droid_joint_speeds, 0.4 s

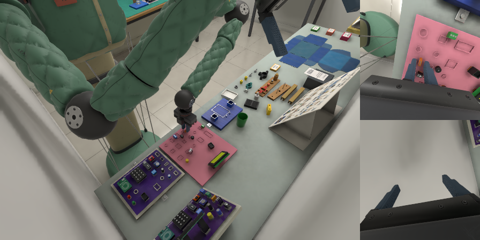R joints 67 -4 -49 93 -4 -116 -41, 863 150 1493, 78 -27 -57, -58 4 -81, 110. L joints 46 51 -97 118 43 -70 -3, 466 199 822, 0 0 -100, 99 16 0, 20. Torso joints 944. Camera 982 -190 1649, -53 37 -76, 62 78 -6

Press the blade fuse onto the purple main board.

[0.00, 0.00, 0.00, 0.00, 0.00, 0.00, 0.00, 0.00, -0.02, -0.02, 0.00, -0.04, -0.03, 0.01, 0.01, 0.82, 0.000]
